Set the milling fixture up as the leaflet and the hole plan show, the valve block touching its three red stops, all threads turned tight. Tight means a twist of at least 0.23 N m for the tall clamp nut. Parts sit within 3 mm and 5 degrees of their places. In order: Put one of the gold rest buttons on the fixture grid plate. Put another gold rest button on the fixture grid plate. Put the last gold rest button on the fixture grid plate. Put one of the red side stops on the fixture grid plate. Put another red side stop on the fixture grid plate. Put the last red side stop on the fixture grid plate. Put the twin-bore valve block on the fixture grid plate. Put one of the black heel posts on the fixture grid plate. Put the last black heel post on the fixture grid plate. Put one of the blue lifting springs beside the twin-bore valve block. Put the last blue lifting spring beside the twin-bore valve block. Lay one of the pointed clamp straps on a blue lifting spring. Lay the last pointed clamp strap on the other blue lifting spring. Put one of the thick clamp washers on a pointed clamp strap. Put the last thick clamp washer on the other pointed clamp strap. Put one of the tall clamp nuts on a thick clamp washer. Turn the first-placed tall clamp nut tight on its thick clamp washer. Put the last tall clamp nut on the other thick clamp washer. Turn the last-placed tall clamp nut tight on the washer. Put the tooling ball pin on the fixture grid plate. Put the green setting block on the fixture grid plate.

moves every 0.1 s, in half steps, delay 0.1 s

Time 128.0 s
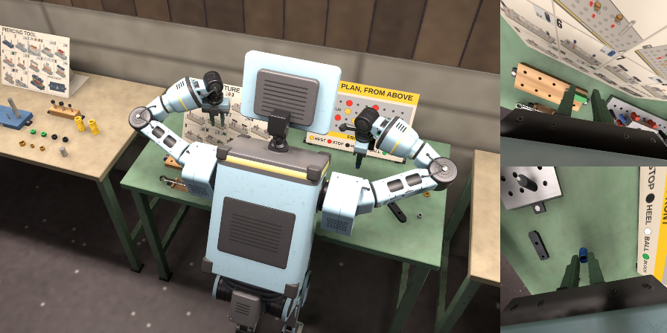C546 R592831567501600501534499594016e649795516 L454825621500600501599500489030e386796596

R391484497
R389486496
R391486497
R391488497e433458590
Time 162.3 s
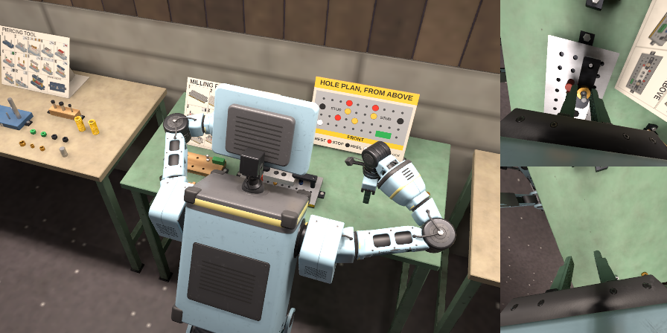C546 R593826518502600500534500594039e629797455 L497844580500600501533499594023e421793579

hold
hold
hold
R500500500500500500503
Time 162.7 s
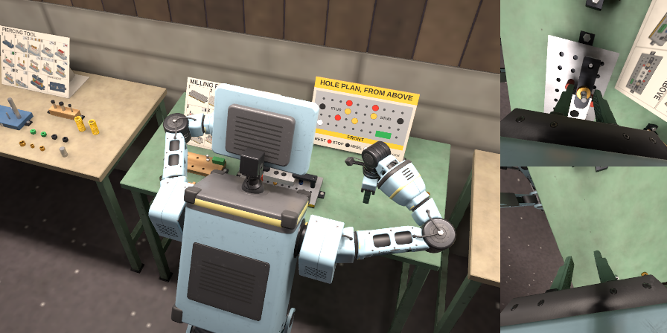C546 R593826518502600500534500594039e629797455 L497844580500600501533499594036e421793579

R515496507 L500484500
R535490515 L502460501
R561498527 L494446498
R582514538 L481450497
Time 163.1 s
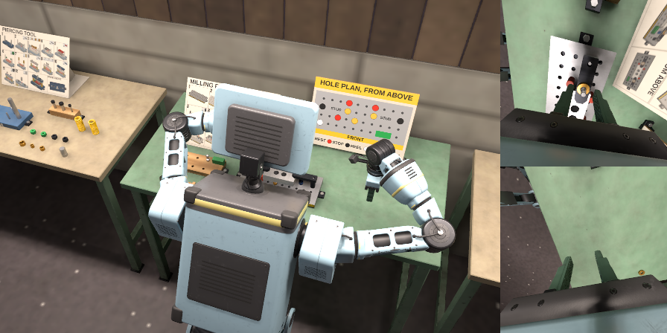C546 R598825520502600500534500594042e629797455 L497838580500600501533499594036e421791579

R595526544 L452456498e457474489
R599532546e497504508 L424458497
R599538546 L402462495
R597540545 L393468494
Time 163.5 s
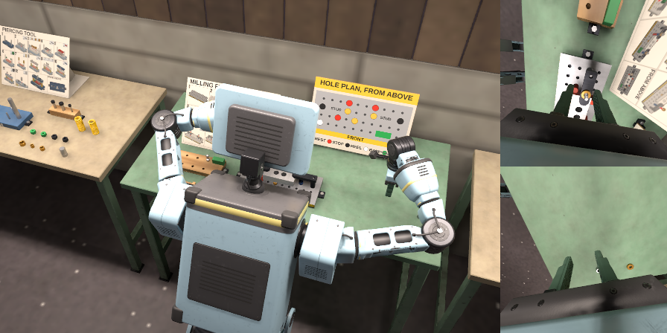C546 R618831530501600499534501594042e629798457 L485829579500600501533499594036e412786577

R597546545 L393474494
R598546543 L393478494
R595548544 L390482494499502502500
R595550544 L390484494
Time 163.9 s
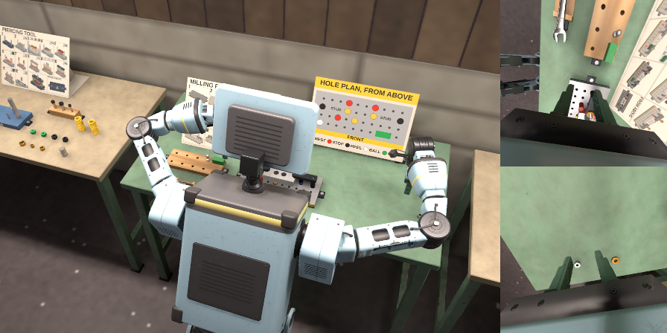C546 R639840539501600499534501594042e629800463 L462824577501600501533499594036e390787570

R594554543 L392490495e408518440
R590558541e486508567 L393498494e414520434
R573556534 L410510493e429526441
R555550525 L434520496e447526452
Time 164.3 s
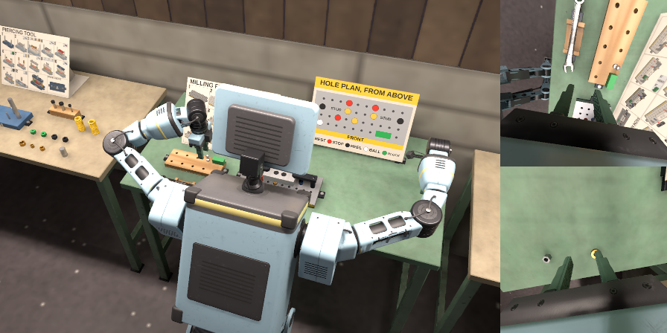C546 R658852547500600498534502594042e627803476 L439822575501600501534499594036e371791557

R533538516 L461520499e472514470
R515518507
L498500499500500500500
hold
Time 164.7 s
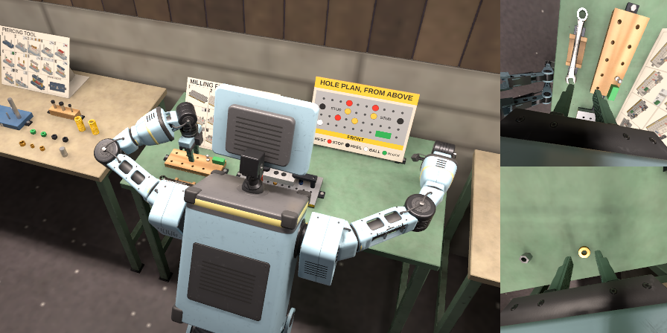C546 R664858550501600498533501594042e624805484 L432825575500600500534500594036e363794550

R499502502
R501512503
R501526503
R501530503
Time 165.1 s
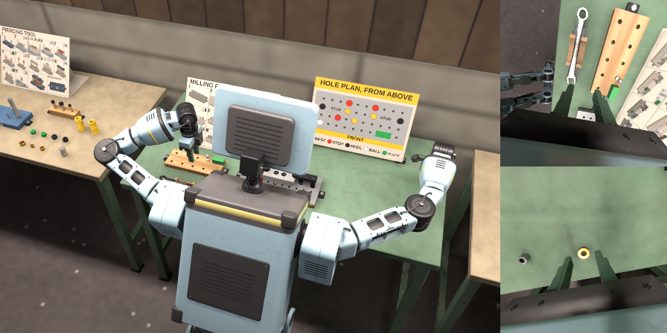C546 R664860550501600499533501594042e624805484 L432825575500600500534500594036e363794550

R502524501
R502514501
R500510500
R498508499
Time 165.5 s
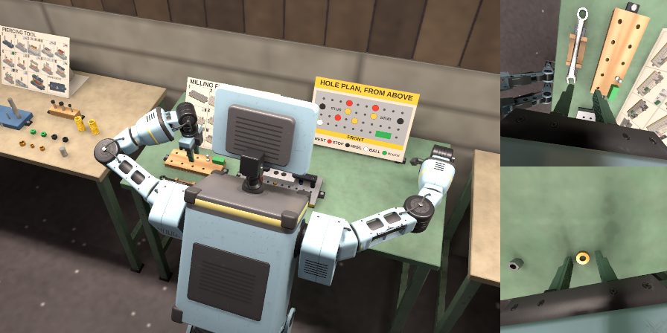C546 R664864550501600499533501594042e624808484 L432825575500600500534500594036e363794550

hold
hold
R500500500500500500460
R500500500500500500460
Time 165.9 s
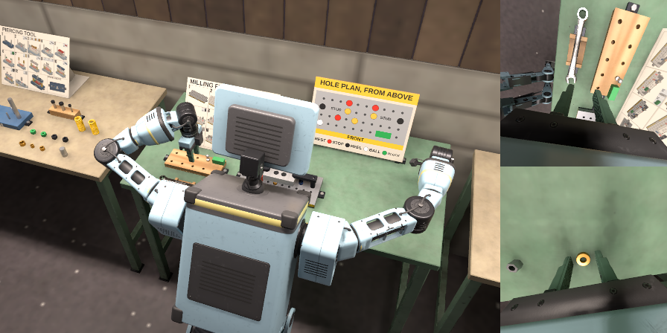C546 R664865550501600499533501594040e624808484 L432825575500600500534500594036e364794550

R502500501500500500467
hold
R500500500
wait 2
R486482500
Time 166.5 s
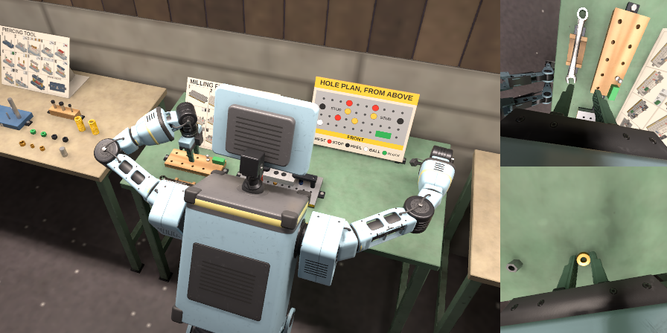C546 R664865550501600499533501594024e624808484 L432825575500600500534500594036e364794550

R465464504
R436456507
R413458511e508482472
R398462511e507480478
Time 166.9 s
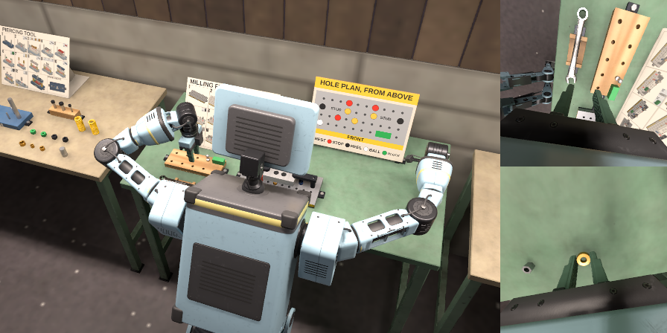C546 R657859551502600499533500594024e625806480 L432825575500600500534500594036e364794550

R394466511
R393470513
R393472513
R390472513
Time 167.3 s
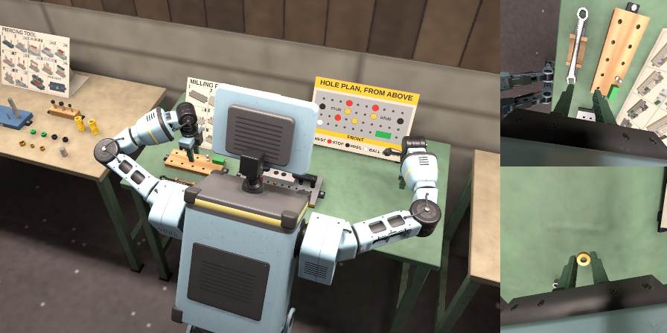C546 R635852554502600499534500594025e626803477 L432825575500600500534500594036e363794550

R390472513
R390474513e491484525
R391476512
R391478512
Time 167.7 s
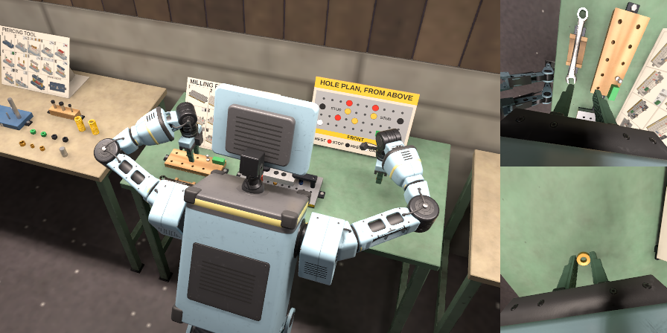C546 R611846556502600500534500594024e625801481 L432825575500600500534500594036e363794550

R393478513
R392480514
R390480513e473488554
R391480512e470484555
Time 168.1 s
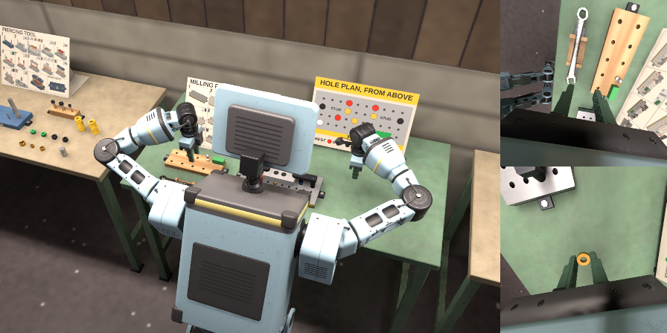C546 R588841559502600500534499594024e621799491 L432825575500600500534500594036e363794550

R393482513e465482556
R393484513e456482562
R392484514
R393494513
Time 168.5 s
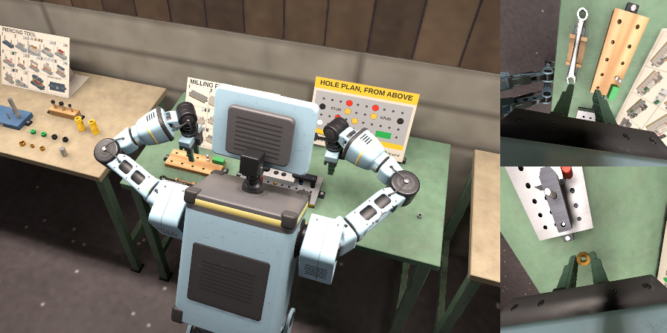C546 R564837562502600500534499594024e613795504 L432825575500600500534499594036e363794550

R397494513
R415504510
R439512506
R467512503
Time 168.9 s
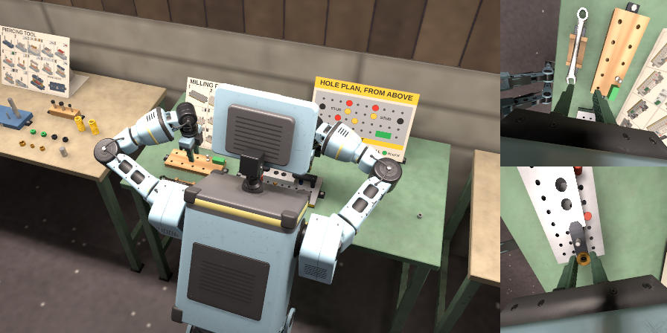C546 R543836564502600500534499594024e601794516 L432825575500600500534500594036e363794550

hold
hold
hold
hold
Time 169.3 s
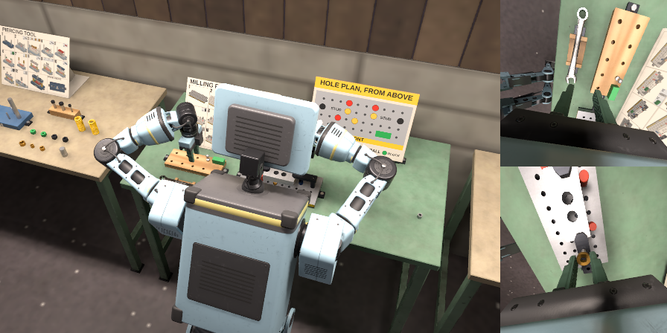C546 R539837565502600500534499594024e599795518 L432825575500600500534500594036e363794550

R500500500499500502500
R500504500
R500508500
R500512500e505500496
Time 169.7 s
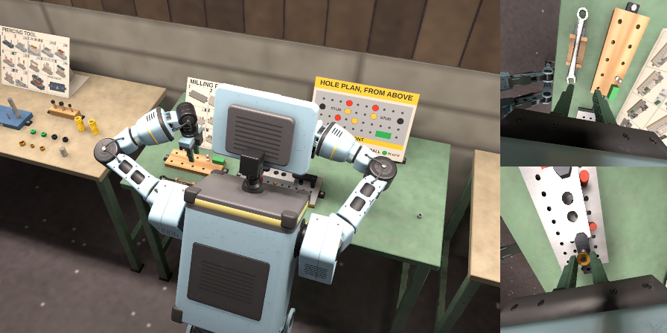C546 R539838565501600500534500594024e599795518 L432825575500600500534500594036e363794550

R500512500
R500510500
R500512500
R500512500
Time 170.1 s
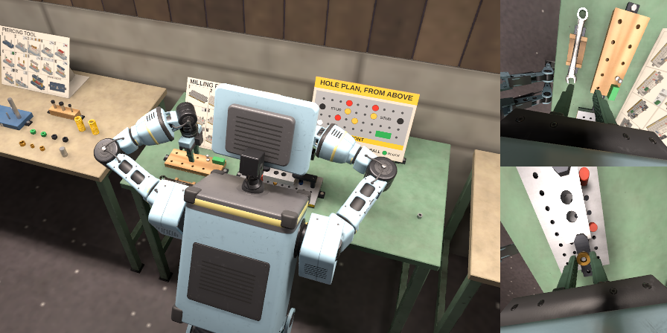C546 R539840565501600500534500594024e599796518 L432825575500600500534500594036e363794550

R500512500
R500512500
R500512500
R500510500
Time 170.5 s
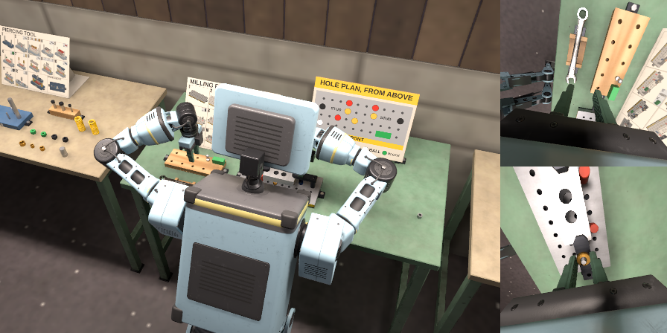C546 R539843565501600500534500594024e600797518 L432825575500600500534500594036e363794550

R500510500
R501510498
hold
R502502501
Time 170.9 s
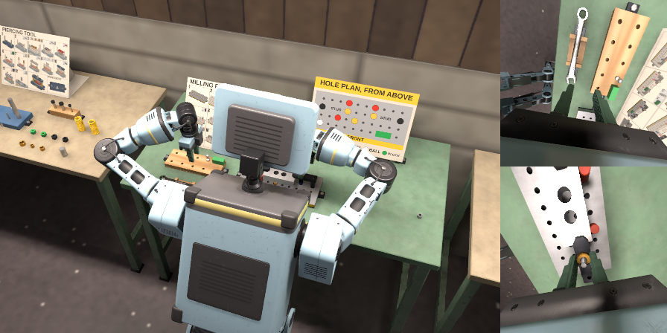C546 R539845565501600500534500594024e600799518 L432825575500600500534500594036e363794550

hold
R500502500
R500502500500500500512
hold
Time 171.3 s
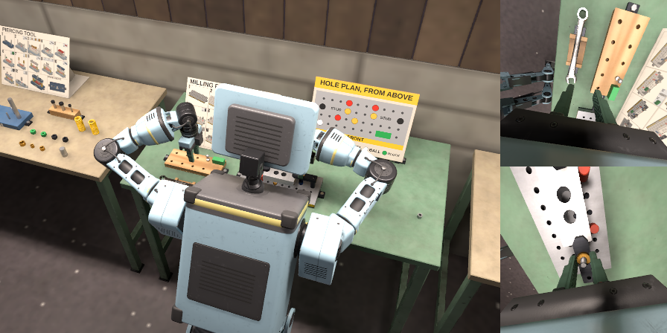C546 R539845565501600500534500594024e600799518 L432825575500600500534500594036e363794550

hold
hold
R500494500
R500472500
R503452499
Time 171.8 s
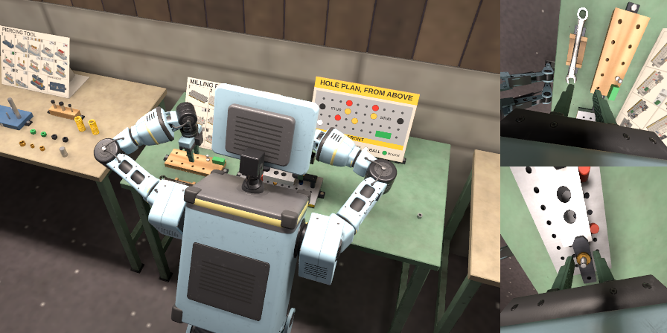C546 R539845565501600500534500594036e600799518 L432825575500600500534500594036e363794550

R516454494502498501500
R537468486
R569484473500496500500e550494451
R593496464e561496434
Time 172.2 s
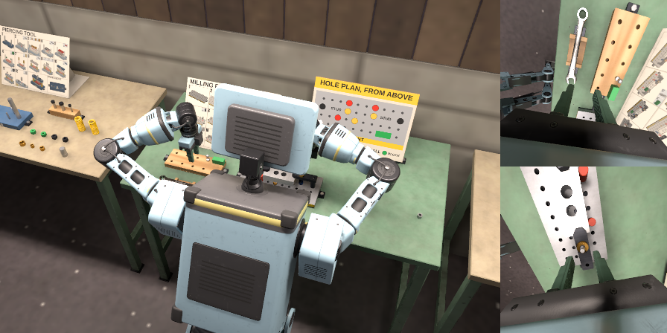C546 R543836563501600500533499594036e602795515 L432825575500600500534500594036e363794550

R606502460497496501500
R607506459499494502500 L500500500
R607512459500494500500
R606512460500494500500
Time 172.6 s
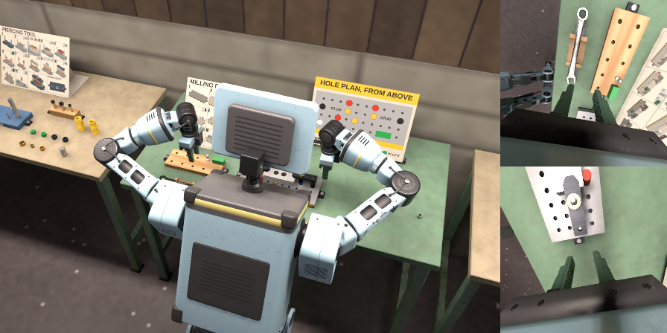C546 R564836555500600500529500596036e616796499 L432825575500600500534500594036e363793550

R606514460498494499500
R605516462498494499500e534508417
R606516460500494500500e528508414
R606516460500494500500e521512421
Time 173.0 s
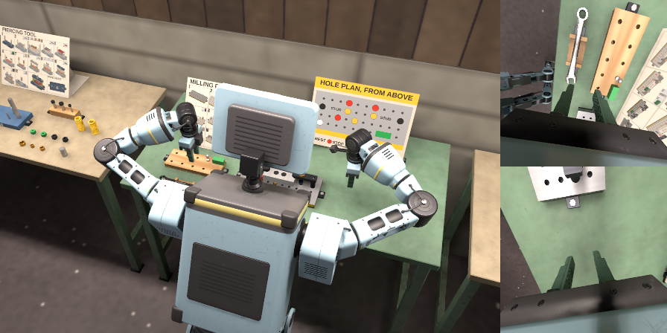C546 R587840547500600499525501597036e625800481 L432825575500600500534500594036e363794550

R607518461501494498500e515512427
R605522462499494497500e512508429
R605522462500494500500
R605522462500494500500
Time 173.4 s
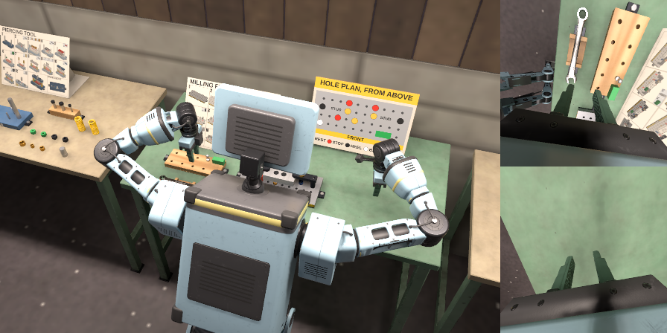C546 R610843538500600499521501598036e629802464 L432825575500600500534500594036e363794550

R605526462500494500500
R602526463501496498500
R602530463499496497500
R595532466499496497500
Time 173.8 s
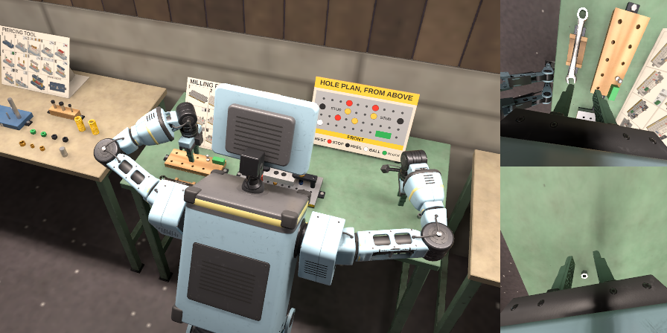C546 R633849530500600499516501599036e629804453 L432825575500600500534500594036e363794550

R576536473501496498500
R552534481
R525520490
hold
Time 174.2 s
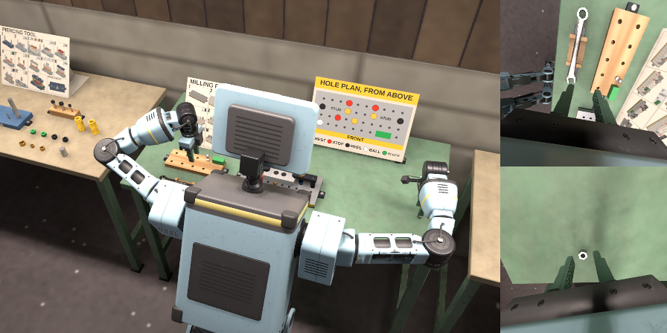C546 R649856523500600499514501599036e629805449 L432825575500600500534500594036e363794550

hold
hold
hold
R500502500500498500500
R498512499500496500500
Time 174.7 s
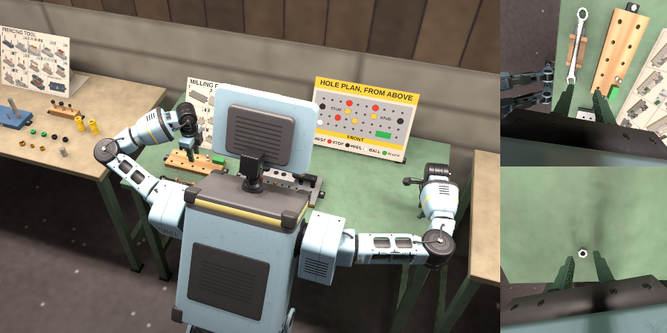C546 R650857523500600499514501599036e629805449 L432825575500600500534500594036e363794550

R498526499500494500500
R498530499
R501528498
R500520500
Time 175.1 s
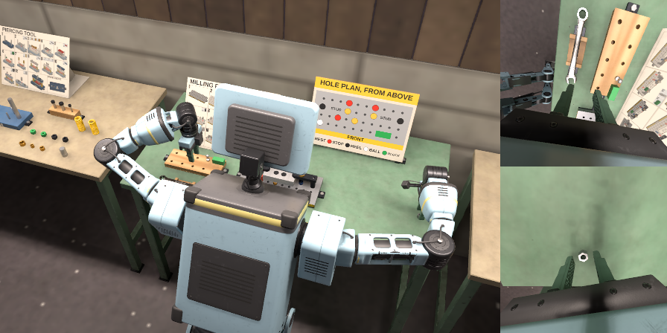C546 R650861523500600499511501599036e629806449 L432825575500600500534500594036e363794550

R500514500
hold
hold
R500500500500500500464
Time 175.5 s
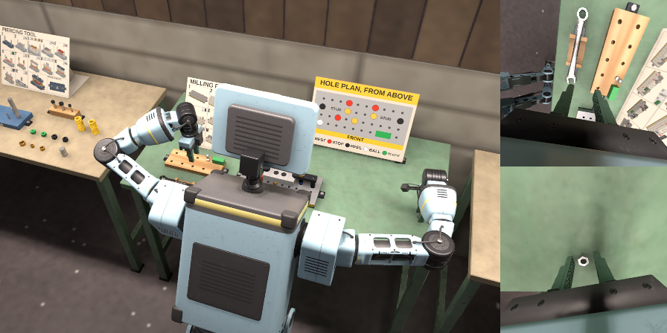C546 R650864523500600499511501599036e629807449 L432825575500600500534500594036e363794550

hold
hold
hold
hold
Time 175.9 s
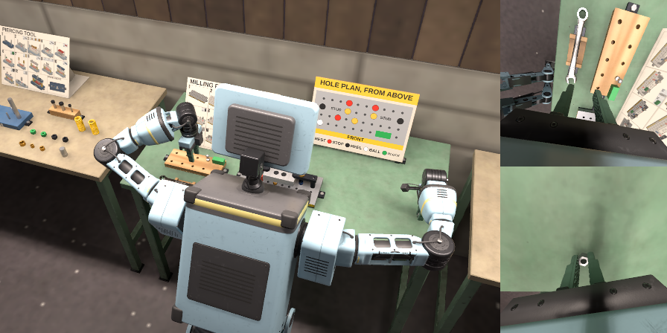C546 R650864523500600499511501599016e629807449 L432825575500600500534500594036e363794550

hold
R485482505500494500500
R466466512500488500500
R441458522500478500500e502486511
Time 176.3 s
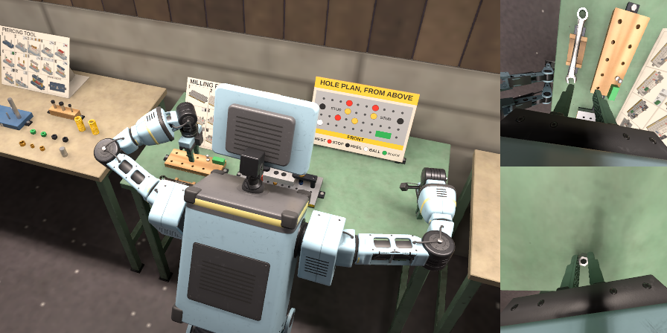C546 R648862524501600499508501600016e629807449 L432825575500600500534500594036e363794550

R420462530499472502500
R408464534497466501500
R405468534499464502500
R405470534500464500500
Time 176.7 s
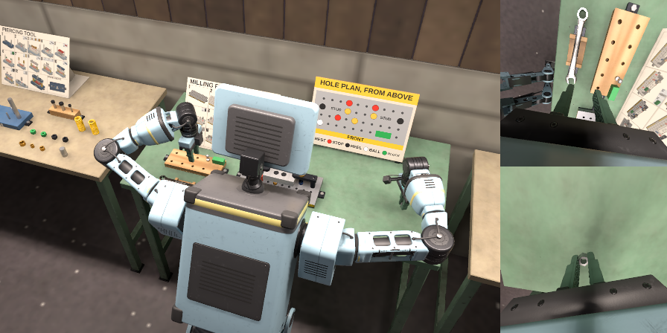C546 R630854530501600499486502599016e629805452 L432825575500600500534500594036e363794550

R408472534500464500500
R410474533499464502500
R413476533499464502500e496488552
R413478533500464500500e492486557
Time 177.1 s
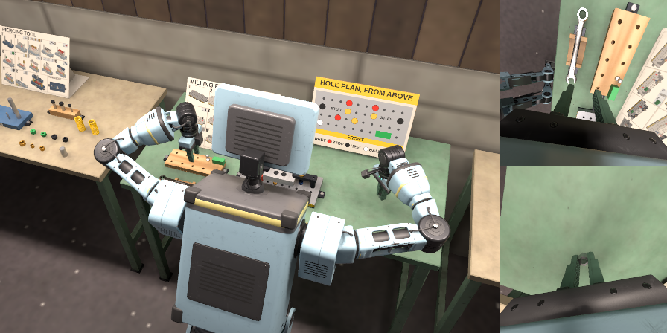C546 R611848537501600498460502592016e629804462 L432825575500600500534500594036e363794550

R414478531500462500500e490486557
R414480531499462502500
R416480532499464502500
R417484530500464500500
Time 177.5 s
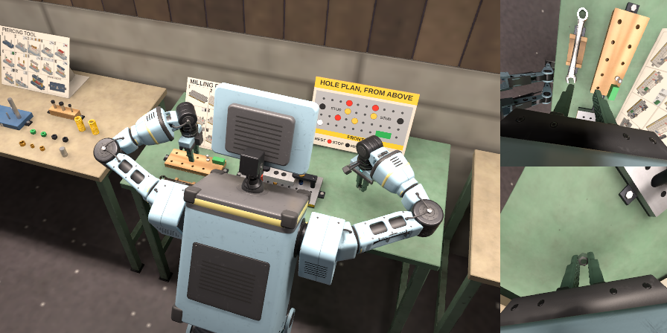C546 R592843544501600498436502577016e627801475 L432825575500600500534500594036e363793550

R419482531502464501500
R417482530502464501500
R419482531500464500500e466482569
R419482531500462500500 Le502504501
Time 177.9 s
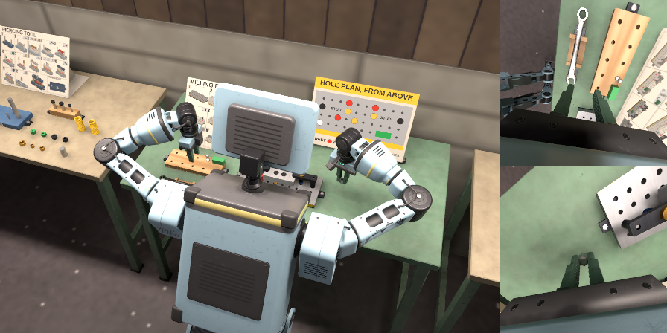C546 R574840551501600499418501557016e622800490 L432825575500600500534500594036e363793550

R417484530499462502500e461488565
R417486530499464502500e453486567
R416480532502464501500
R414486531502464501500
